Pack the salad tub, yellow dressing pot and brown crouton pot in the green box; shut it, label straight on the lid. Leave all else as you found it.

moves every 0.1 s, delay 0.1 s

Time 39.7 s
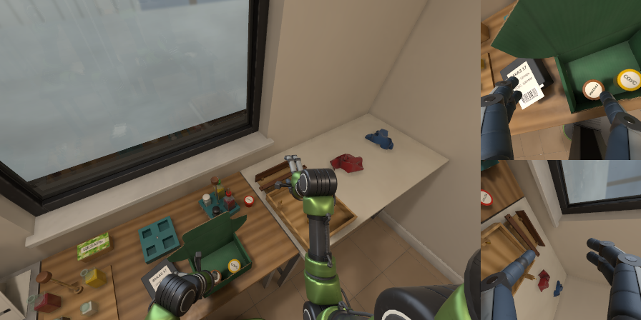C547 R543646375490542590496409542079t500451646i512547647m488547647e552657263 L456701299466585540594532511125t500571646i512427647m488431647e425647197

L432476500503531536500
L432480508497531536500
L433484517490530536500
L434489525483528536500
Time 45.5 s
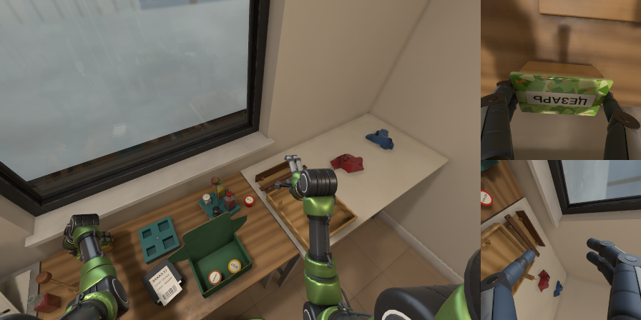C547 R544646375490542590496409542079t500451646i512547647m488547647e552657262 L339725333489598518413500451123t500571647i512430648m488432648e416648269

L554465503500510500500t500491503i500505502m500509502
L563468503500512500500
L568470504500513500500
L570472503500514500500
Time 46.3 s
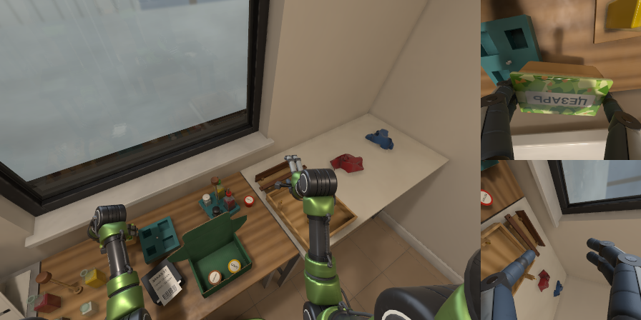C547 R543646375490542590496409542079t500451646i512547647m488547647e552657262 L375705336494598520403499474122t500571647i512430648m488433648e435656253

L564475503500513499500
L555479503500511499500
L539485502
L522491501500504500500
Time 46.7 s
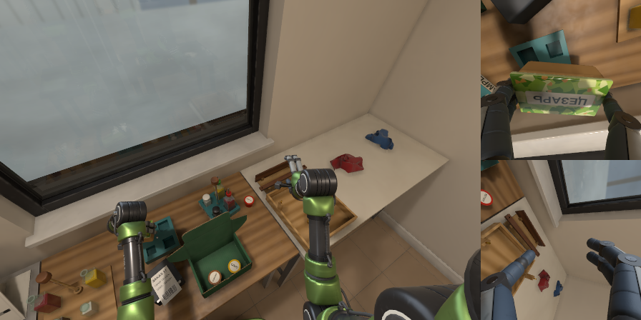C547 R543646375490542590496409542079t500451646i512547647m488547647e552657262 L396697338497598521401499488122t500571647i512430648m488433648e440657247

L509496500
hold
L501499499
hold
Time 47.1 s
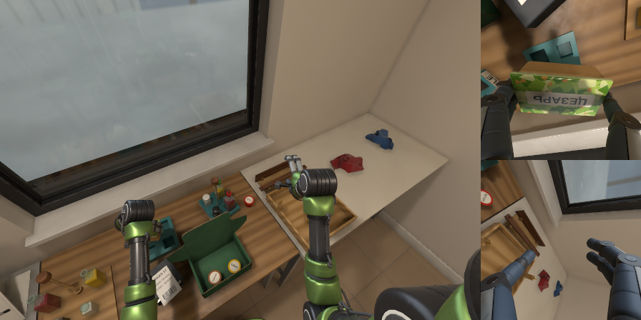C547 R543646375490542590496409542079t500451646i512547647m488547647e552657262 L401695338497598520400499491122t500571647i512430648m488433648e441658246

B500499501
B497495508
B492486523
B486476540
B482467554
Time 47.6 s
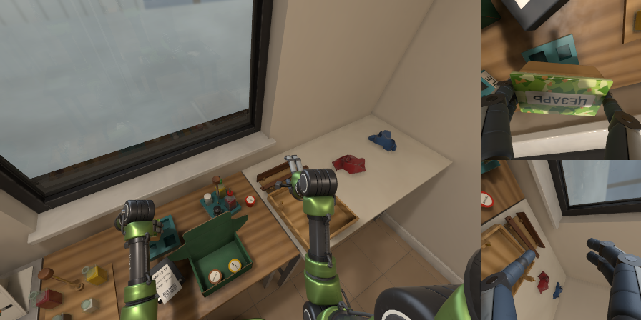C547 R544646374490542590495409542079t500451646i512547647m488547647e554657261 L402696338498598520400500491122t500571647i512430648m488433648e444658243

B478460564
B477456570
B476454573
B478456570
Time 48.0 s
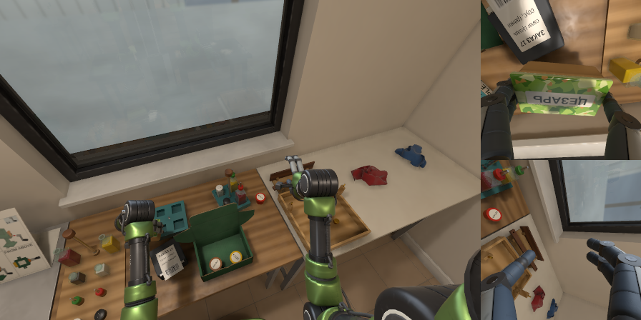C547 R544646375490542590496409542079t500451646i512547647m488547647e552657262 L402695338497598521400499491122t500571647i512430648m488433648e441658246

B480461564
B483468553
B487477539
B492487522
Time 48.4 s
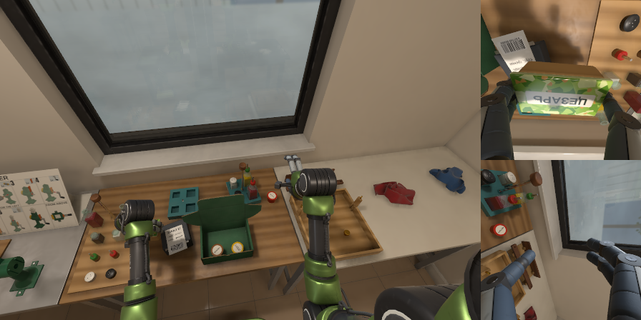C547 R543646375490542590496409542079t500451646i512547647m488547647e551657263 L401695339497598521400499491122t500571647i512430648m488433648e440658245

hold
hold
hold
hold
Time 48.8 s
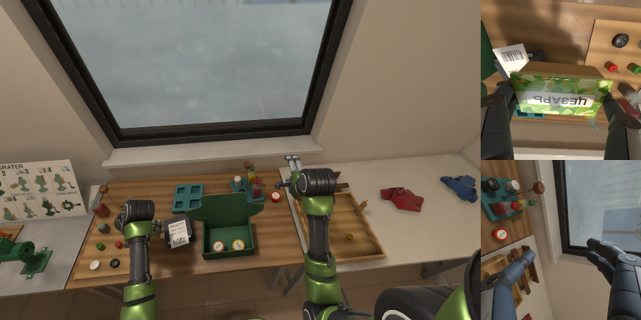C547 R543646375490542590496409542079t500451646i512547647m488547647e551657263 L401695339497598521400499491122t500571647i512430648m488433648e440658247

Lt500492502i500506502m500509502
hold
hold
hold
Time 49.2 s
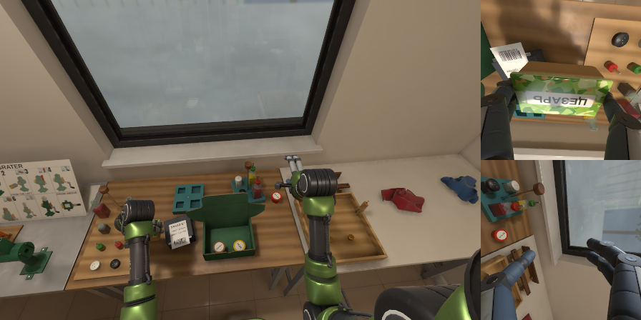C547 R543646375490542590496409542079t500451646i512547647m488547647e552657262 L401695338497598521400499491122t500571646i512430648m488433648e441658246

hold
hold
L511499498501500499500
L526498496502501498500
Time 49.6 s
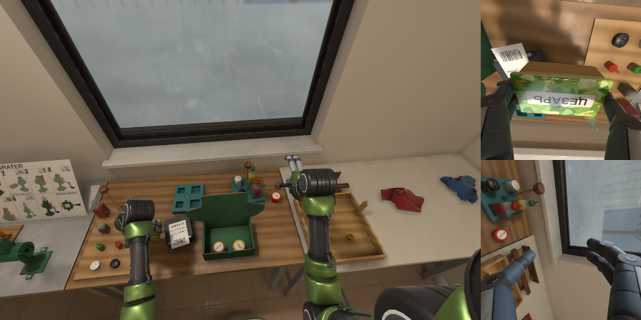C547 R543646375490542590496409542079t500451646i512547647m488547647e552657262 L401695338497598520400499491122t500571646i512430648m488433648e441658246

L546498493504501497500
L561498492505501497500
L571499492505501496500
L575499493505502496500
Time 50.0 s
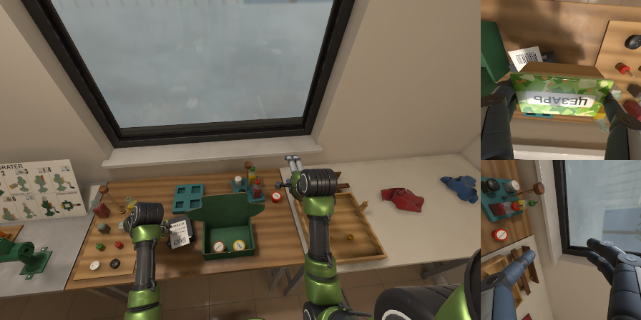C547 R543646375490542590496409542079t500451646i512547647m488547647e552657262 L413695337500597524400502492122t500571646i512430648m488433648e442658241

L576501495505502496500
L576502498505501496500
L576504502
L576507505503500498500
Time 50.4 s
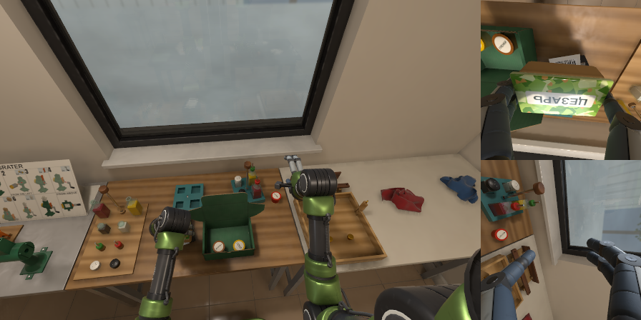C547 R543646375490542590496409542079t500451646i512547647m488547647e552657262 L436695336503596529400505494122t500571646i512430648m488433648e442658237

L576509510502499500500
L575512514501499501500
L574514520499498503500
L570516523498498504500
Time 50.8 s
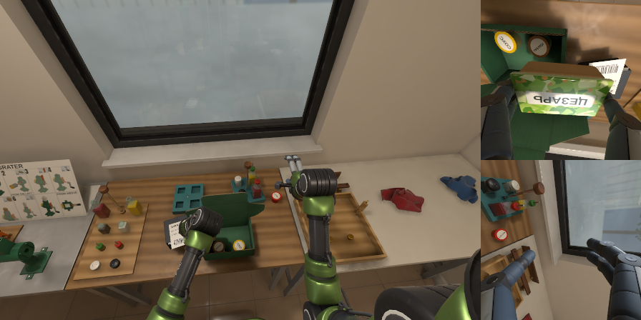C547 R543646375490542590496409542079t500451646i512547647m488547647e552657262 L463699340503595532400505493122t500571646i512430648m488433648e447657247

L559515522498497504500
L546512518498498503500
L528507511
L514503505
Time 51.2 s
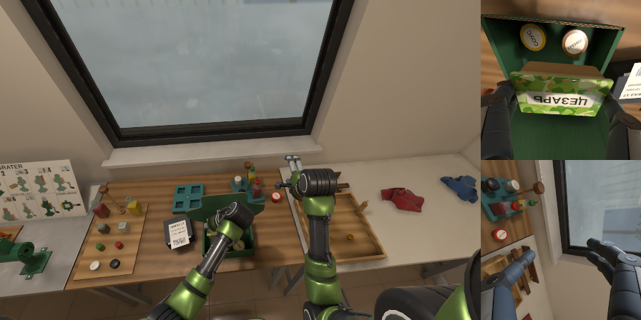C547 R543646375490542590496409542079t500451646i512547647m488547647e551657262 L480704346498595530400501490122t500571646i512430648m488433648e454655257

L504501500500500500500
L500499499
hold
hold
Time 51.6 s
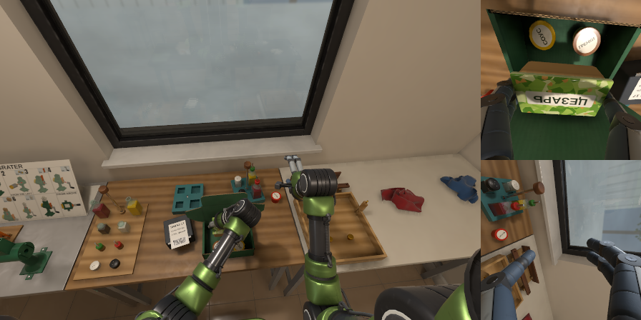C547 R543646375490542590496409542079t500451646i512547647m488547647e551657262 L484705348497596529401500490122t500571646i512430648m488433648e457654260

hold
hold
L499500499
Lt500493503m500510503
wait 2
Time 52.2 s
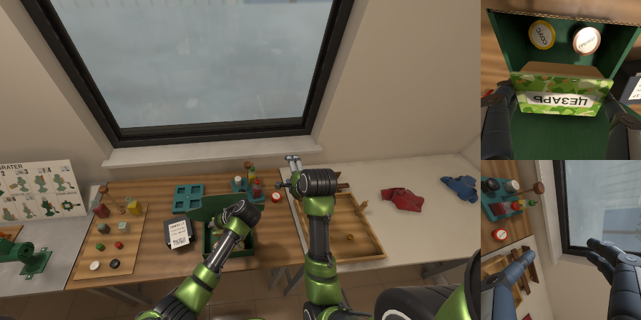C547 R543646375490542590496409542079t500451646i512547647m488547647e551657262 L483705348497596529401500490123t500572646i512430648m488433648e456654260

hold
L499504500498500500500
L499510502496500500500
L499519504493500499500
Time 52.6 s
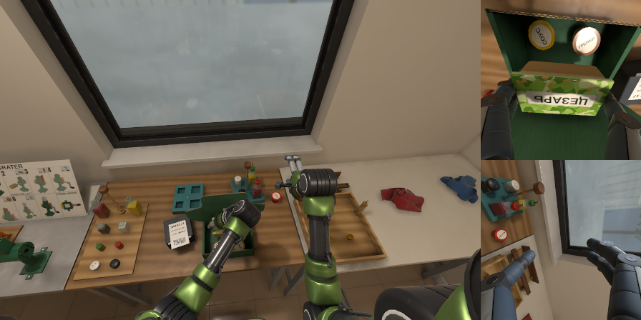C547 R543646375490542590496409542079t500451646i512547647m488547647e551657262 L483705348497596529401500490123t500572646i512431648m488434648e457654260

L499525506493500499500
L499530505494500499500
L499532503
L499532501
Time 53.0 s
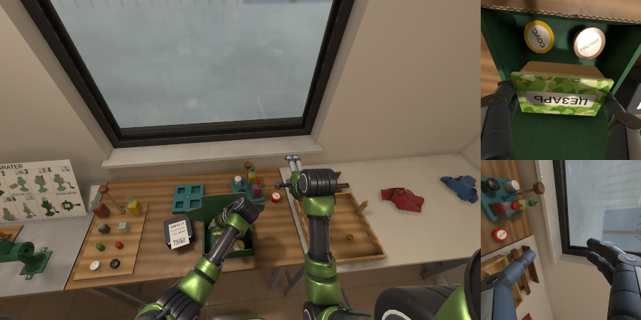C547 R543646375490542590496409542079t500451646i512547647m488547647e551657262 L483713350498598522401500490123t500572646i512431648m488434648e458653265

L499531500
L499528500
L499523500
L500517500
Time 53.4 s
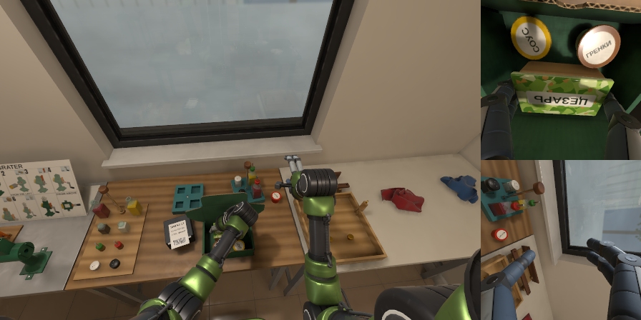C547 R543646375490542590496409542079t500451646i512547647m488547647e551657262 L483724350498598520401500490123t500572646i512431648m488434648e460651268

L500511500
L500506500
hold
hold
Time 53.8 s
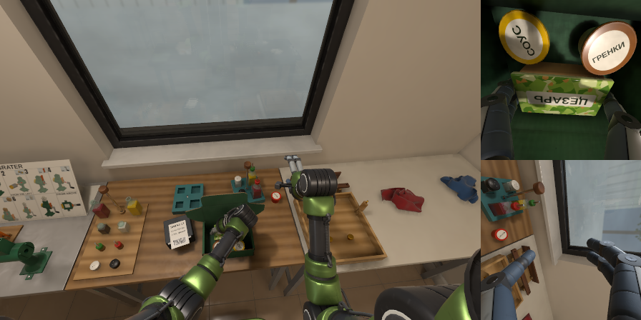C547 R543646375490542590496409542079t500451646i512547647m488547647e551657262 L483728351498598520401500490123t500572646i512431648m488434648e460651268

hold
Lt500493502i500503501m500506502
Lt500498501i500501501m500502501
L499498498t500501500i500499500m500499500
L499492498
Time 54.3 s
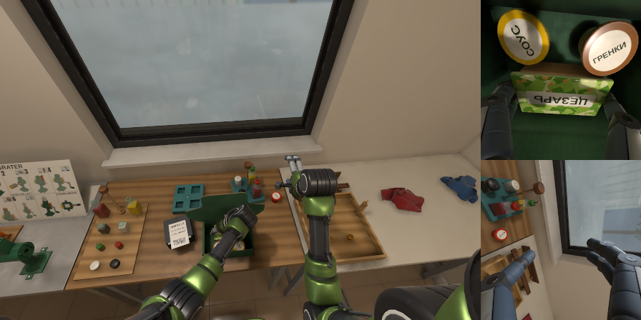C547 R543646375490542590496409542079t500451646i512547647m488547647e551657262 L483728351498598521401500490124t500572646i512430648m488432648e460651269

R498499498 L499483497i500501500
R488500498 L500470495
R476501498 L499459493501499500500
R458503498 L498454488504498499500m500498500
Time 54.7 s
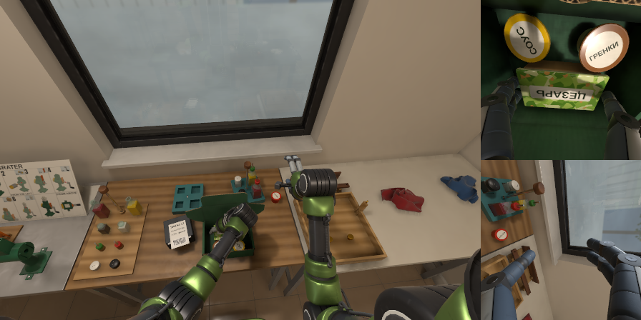C547 R543646375490542590496409542079t500451646i512547647m488547647e551657262 L483724350498598521401500490125t500573646i512430648m488432648e459652267

R443504498 L495455482508497498500t500501500i500498500m500496500
R433504498 L491462473514495495500i500497499m500496499
R429504497 L486468466519492493500t500501499i500497499m500497499
R428505497500499500500 L477473463523488489500
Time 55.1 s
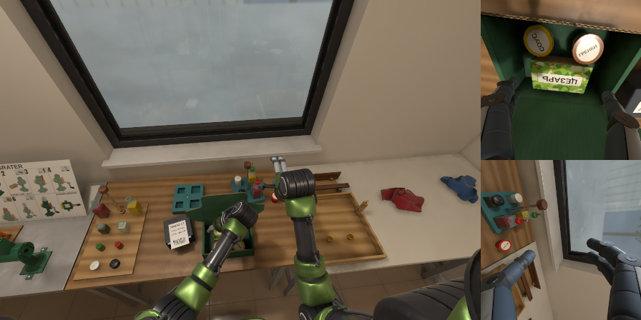C547 R528648374491542590496409542079t500451646i512547647m488547647e549657262 L482710346499596528401503487126t500574646i512428648m488428648e455655259

R429504497 L468474465523485486500
R439504497 L457474473520483482500t500501500
R451504498 L449473483516481479500
R468506498 L442475495511481477500
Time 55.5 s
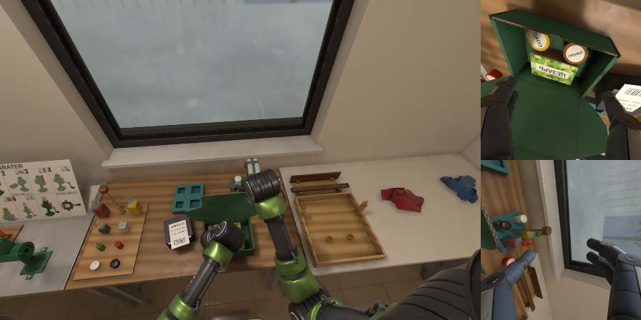C547 R506649374490542590496409542079t500451646i512547647m488547647e544656267 L474701336506586550405521476126t500575645i512427647m488427647e443658239

R481508498 L439476505506481475500
R490512496 L439478515503481474500
R494514492501499500500 L441479523501480474500
R497513485503500500500 L447481530501479474500
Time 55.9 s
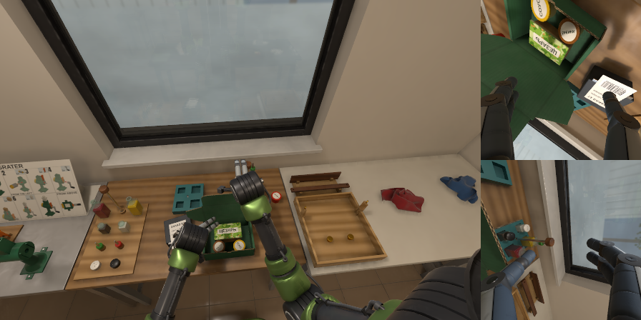C547 R497652374490542590496409542079t500451646i512547647m488547647e542656267 L453693338518577561424550458126t500575646i512427647m488427647e441658228

R499509478505500500500 L453482537501478475500
R501509472508500501500 L464484545502477476500
R502510468511500501500t500494500 L474486551503477478500
R503514467514500502500t500492499 L486489549504479482500
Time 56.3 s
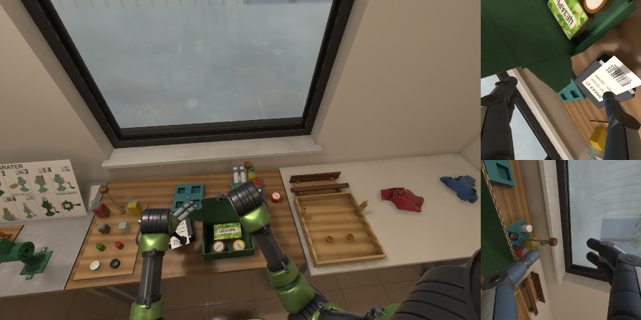C547 R497655368490537592496407537072t500459646i512547647m488547647e546657258 L439687350523570567453568444126t500575646i512427647m488427647e442658242

R503517468515500502500t500488499 L495492542504483487500
R503523470515499502500t500484499 L499496527503489492500
R502528473515500502500t500479499
R501531478514500502500t500477499 L500499506
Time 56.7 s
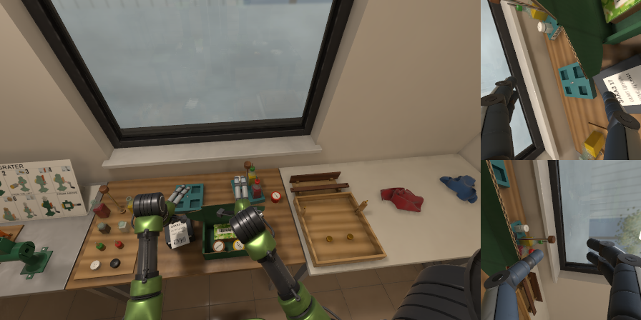C547 R497657359489525596497403525067t500463645i512547647m488547647e554658249 L436685363521565573473576441126t500575646i512427647m488427647e441657250

R501530482513500502500t500484498
R501531486511499501500
R502532490509499501500t500495499
R501530498507500501500t500499500
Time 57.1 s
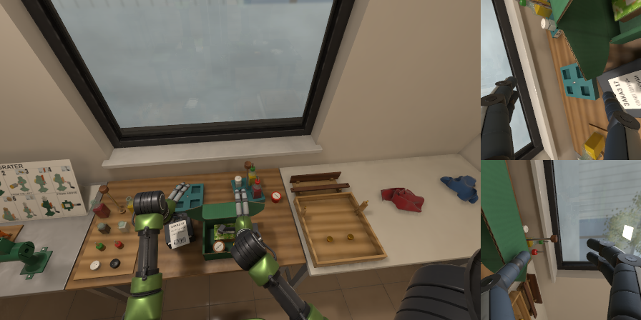C547 R498666353489512599499401512088t500442644i512547647m488547647e563657239 L437685364520564574475576441126t500575646i512427647m488427647e441657250

R501528505t500501501
R500524510t500501501
R500519512501500500500
R500512509t500497500
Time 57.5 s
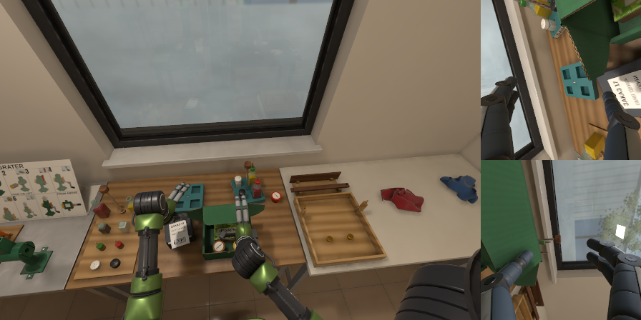C547 R498675354489505599500400505080t500450646i512547647m488547647e564656238 L437685364520564574475577441126t500575646i512427647m488427647e441657250

hold
Rt500495499
hold
hold
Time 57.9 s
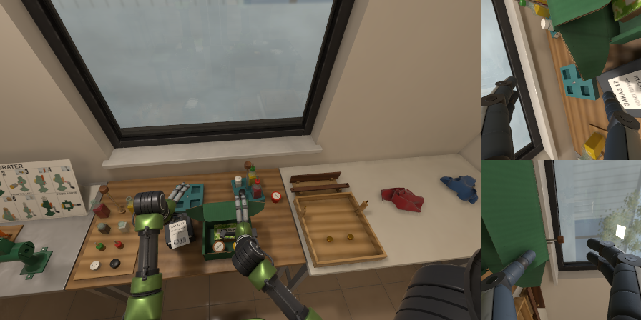C547 R498678355489505599499400505079t500451645i512547647m488547647e563657238 L437685364520564574475576441126t500575646i512427647m488427647e441657250

hold
hold
R505494498 L501501500t500496500i500503500m500504500
R511488497499499499500t500495500 L502502500t500488500i500511500m500511500
R521480498496498498500t500495500 L503503501m500511500
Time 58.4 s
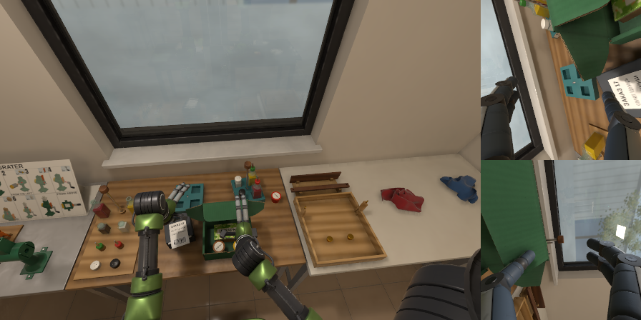C547 R498677355489505599499400505080t500451645i512547647m488547647e564657238 L437685364520564574475576441126t500573646i512429647m488429647e441657250

R529477501493495496500 L503504501t500489499i500510499m500510499
R537480508487492494500 L503504502t500489499i500509499m500510499
R540486514482488492500t500498500 L503504503t500489500i500510500m500510500
R541496522478485490500t500499500 L504505503t500493500i500505500m500504500
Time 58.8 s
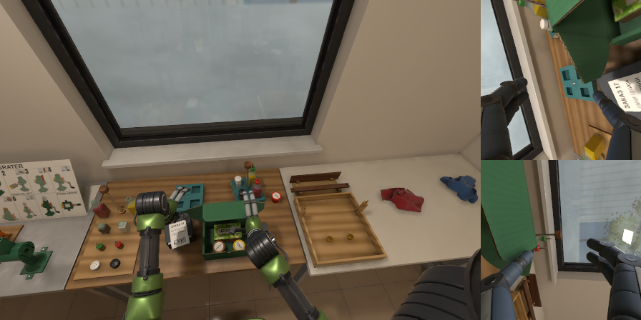C547 R507671356484515597494401514082t500448645i512547647m488547647e564656234 L437686364520564574475576441096t500557645i512443647m488444647e441657250

R539504527476483489500t500502500 L504505503t500496500i500503500m500503500
R536514533475482489500t500504500 L503506503t500497500i500502500m500503500
R533522535475483489500 L503505503t500497500i500504500m500504500
R527528535477484490500 L503505503i500504500m500504500
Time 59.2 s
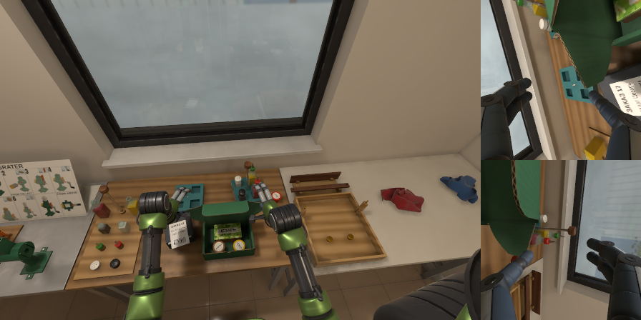C547 R519674365470542586478410537081t500449645i512547647m488547647e555658241 L438688366520564574475576441086t500551645i512448647m488449647e441657251

R521530532480487491500 L504504502t500497500i500501500m500501500
R509531524485490493500 L504505502t500492500i500504500m500505500
R498531516490494495500 L504504502t500498500i500501500m500502500
R491527508 L503504502t500502500i500502500m500501500
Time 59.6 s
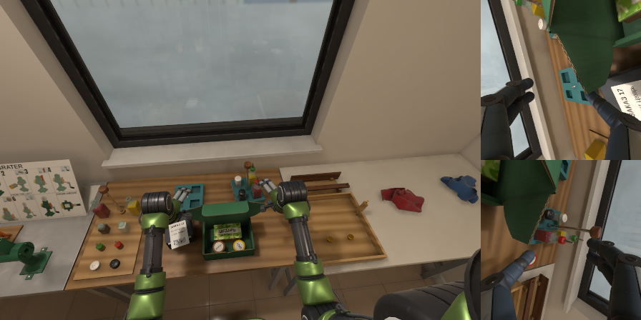C547 R524685375464563569463422551080t500451645i512547647m488547647e550657262 L440690366520564574475576441076t500545645i512452647m488453647e441657251

R489521503 Lm500499500
R492512501 L501501500
R495506500
hold
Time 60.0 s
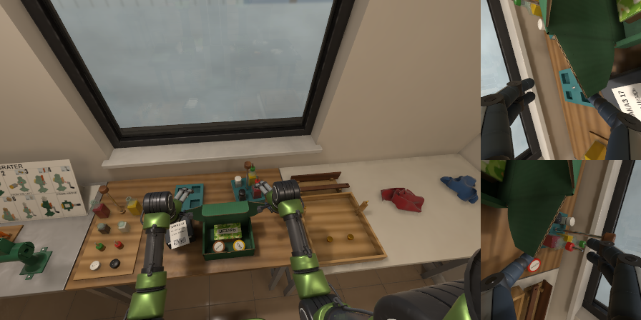C547 R522691376464564567462424552080t500451645i512547647m488547647e550657264 L440691367520564574475576441079t500549645i512452647m488453647e441657251

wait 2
L500500499
R499499498 L501500498
R497499497 L504500498
R496500493 L507500494
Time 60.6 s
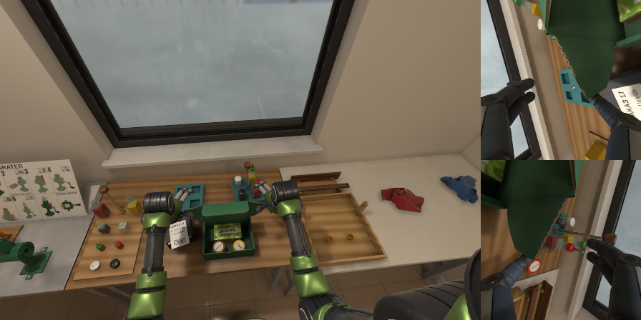C547 R521691376464564567462424552080t500451645i512547647m488547647e550657264 L440691367520564574475576441080t500549645i512452647m488452647e441657251

R496500486 L509499488
R497500480 L510499482
R496499476500499501500 L511499477500501501500
R493499474 L513499476
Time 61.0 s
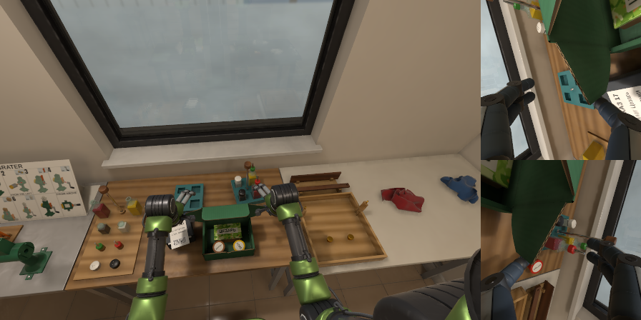C547 R520691371464565567461424552080t500450645i512547647m488547647e550657259 L443691363520564574474576441081t500551645i512452647m488452647e442657247

R490499474 L516499477t500498500
R486500477 L519499481500500499500
R482500481t500503501 L522500485t500497501
R479500486 L524500491t500497501
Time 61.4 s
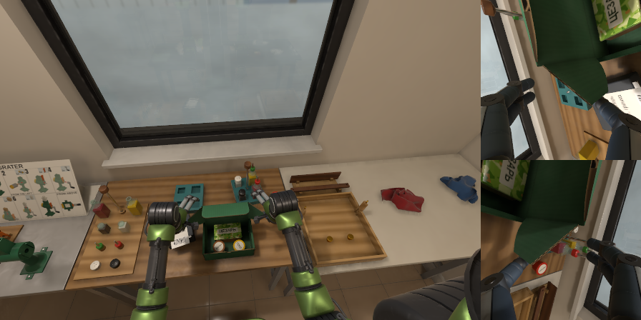C547 R518691365463564567461424552081t500449645i512547647m488547647e551658255 L447691357520565574473576441081t500551645i512452647m488452647e442658243

R476499490 L526501495t500497501
R474500493t500502500 L526501499
R474501495t500502500 L526501500t500498500
R478503493 L523503498
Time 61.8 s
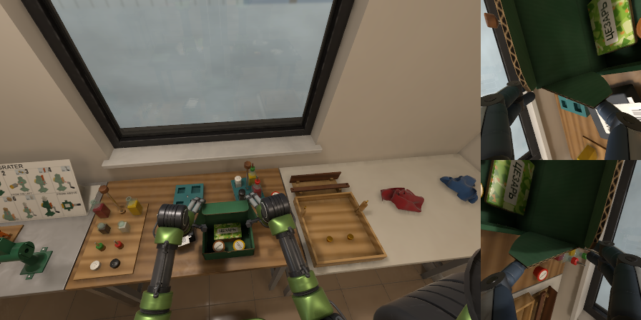C547 R510691362463564567462424552079t500451646i512547647m488547647e551658253 L455691356520565574474576441079t500548646i512452647m488452647e443658241

R484507490 L518507493
R491510485502500501500 L512510488502500499500
R497512481506500503500 L506512482506500498500
R501512478511500506500 L503512478511500496500t500501500
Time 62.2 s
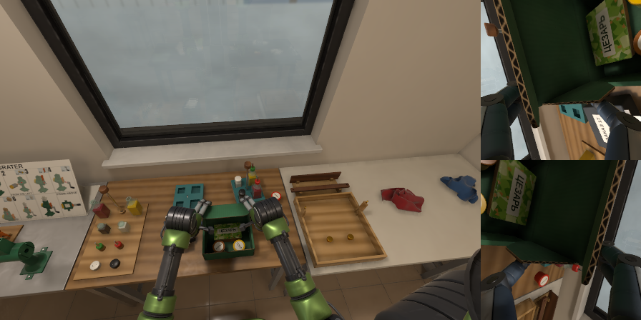C547 R506693359463564568462423552078t500452646i512547647m488547647e551658252 L460693354520564574474577441078t500547646i512452647m488452647e443658239

R503512475514500508500t500499500 L502512475515500495500
R505512474515500509500 L501512474517500495500
R505513474516500509500 L501512474518500495500t500501499
R505514475516500509500 L500514474518500495500t500502499
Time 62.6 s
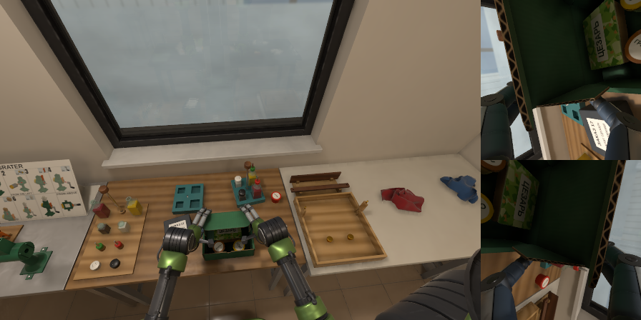C547 R506697352458551576468414540078t500452646i512548647m488547647e557657239 L461697347523551583477586454078t500548646i512452647m488452647e441657226

R505516477516500509500t500498500 L500516476518500495500
R505517478515499506500t500498499 L499517476516501497500
R506517479515498501500 L498517477514502502500
R507516480512497496500 L498515479511503506500
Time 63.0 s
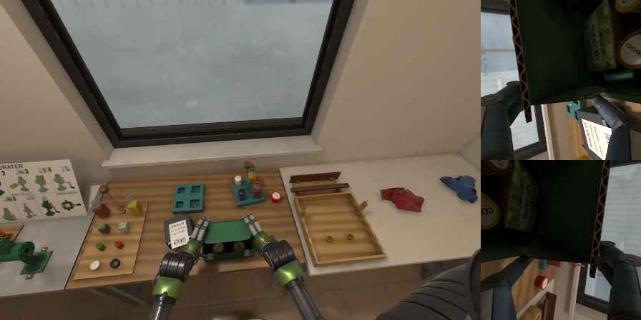C547 R508702346455533583475406524080t500451645i512549647m488547647e562655227 L461702341525534591481594471080t500549645i512451647m488452647e439654212

R506512483510497493500 L498513483508503509500
R505509488506497493500i500499499 L498509488505503508500t500500501
hold
Rt500501501
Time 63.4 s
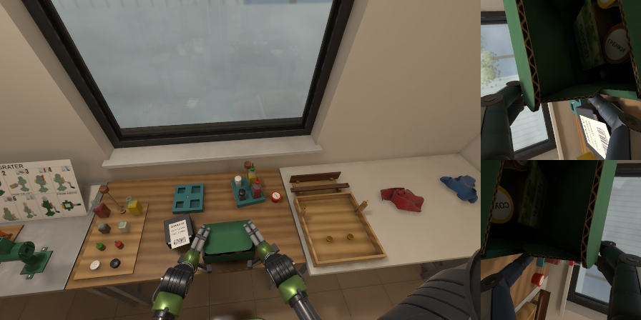C547 R510705341454528584469406514081t500450645i512549646m488547647e566652222 L460706336526528593472594480081t500550645i512451647m488452647e437652206

Ri500498500
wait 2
R503496500t500508500m500492500
R506492500t500511500i500499501m500489500 Li500502500
R510485499499501500500t500511500m500489500
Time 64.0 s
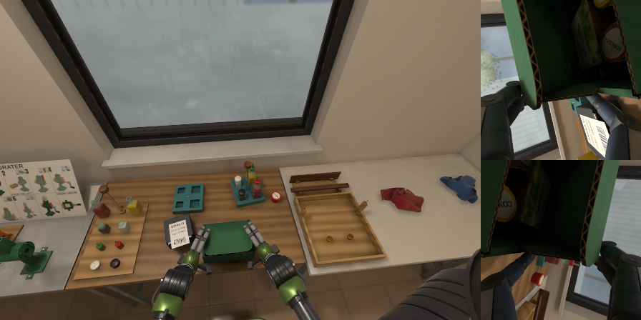C547 R510706341454528584468406513077t500453646i512549646m488546647e566652221 L460706335526528592471594480080t500549646i512451647m488452647e437652205

R511478497497502501500t500512500m500488500 Lt500501499i500503499
R510473490492504502500t500504499i500495500m500497499
R507469482487505503500t500515496i500484499m500489498
R503466475483507503500t500505500i500494500m500495500 Lt500501500i500502500
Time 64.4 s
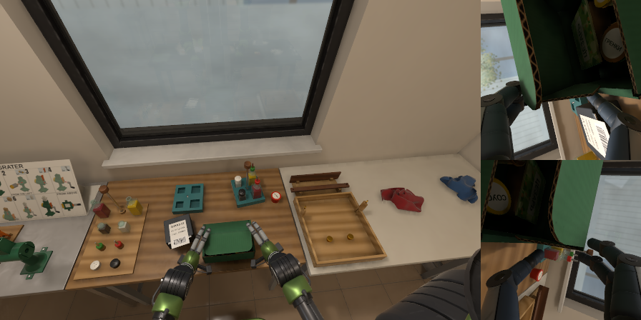C547 R513699339455531584469407519056t500467645i512546647m488533646e566651217 L460706335526528592471594480079t500549645i512452646m488452647e437652205

R500466472480507504500i500490500
R494469473479508504500t500500501i500497500m500499500
R488474477479508504500t500513497i500488499m500490498 Li500502501
R479482484479508504500t500499500i500497500m500499500
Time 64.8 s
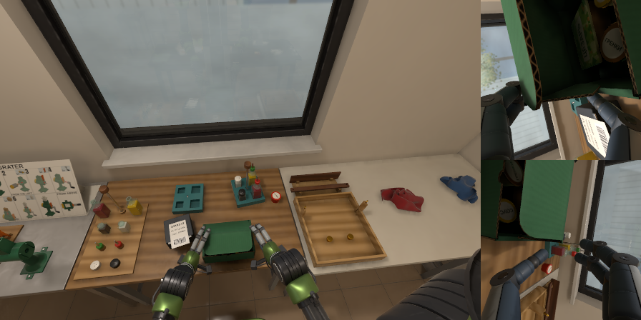C547 R513689331461547579475412540042t500473645i512535647m488528646e569650217 L460706335526528592471594480080t500549645i512452646m488452647e437652205

R471490491480507504500t500496501i500495500
R465496497481507504500i500497500
R461501501482506503500
R460503502483506503500i500498500
